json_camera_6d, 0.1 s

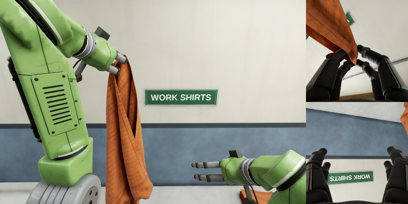R 220 231 498, -18 36 92, -97 6 -21, 126, tips 19 -74 146, 18 74 146, -18 74 146, -18 -74 146. L -112 -125 435, 20 -6 98, -77 -62 12, 0, tips 20 5 146, 18 -5 147, -18 -6 148, -18 3 146. Base. Head 0 14. Camera 876, 0 -97 -25
{"right": {"position": [0.220, 0.231, 0.498], "rotation": [0.136, 0.931, -0.339, -0.974, 0.065, -0.215], "gripper": 0.126, "thumb": [0.019, -0.074, 0.146], "index": [0.018, 0.074, 0.146], "middle": [-0.018, 0.074, 0.146], "ring": [-0.018, -0.074, 0.146]}, "left": {"position": [-0.112, -0.125, 0.435], "rotation": [-0.600, 0.782, 0.169, -0.775, -0.620, 0.120], "gripper": 0.000, "thumb": [0.020, 0.005, 0.146], "index": [0.018, -0.005, 0.147], "middle": [-0.018, -0.006, 0.148], "ring": [-0.018, 0.003, 0.146]}, "base": [0.000, 0.000, 0.000], "head": [-0.001, 0.248]}

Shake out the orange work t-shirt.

{"right": {"position": [0.229, 0.249, 0.500], "rotation": [0.131, 0.931, -0.341, -0.976, 0.062, -0.207], "gripper": 0.126, "thumb": [0.019, -0.074, 0.146], "index": [0.018, 0.075, 0.146], "middle": [-0.018, 0.075, 0.146], "ring": [-0.018, -0.075, 0.146]}, "left": {"position": [-0.105, -0.138, 0.432], "rotation": [-0.474, 0.866, 0.160, -0.857, -0.495, 0.140], "gripper": 0.000, "thumb": [0.019, -0.028, 0.124], "index": [0.018, 0.040, 0.111], "middle": [-0.018, 0.040, 0.110], "ring": [-0.018, -0.040, 0.111]}, "base": [0.000, 0.000, 0.000], "head": [-0.001, 0.251]}
